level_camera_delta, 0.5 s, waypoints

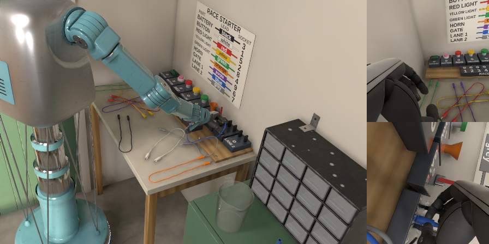R 284 939 1301, 81 56 -19, 23 -1 97, 0, tips 15 36 105, 19 57 108, 6 44 63. L -382 696 1531, 42 86 -28, -57 1 -82, 12, tips 17 -28 107, 17 -66 108, 6 -44 74. Base. Camera 994, 5 58 82, 100 -9 0

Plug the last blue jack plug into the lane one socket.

R501498500499500501500t505513493i503486491m500500500 L502500500500500500501t500500500i500499501m500499500 B500500500
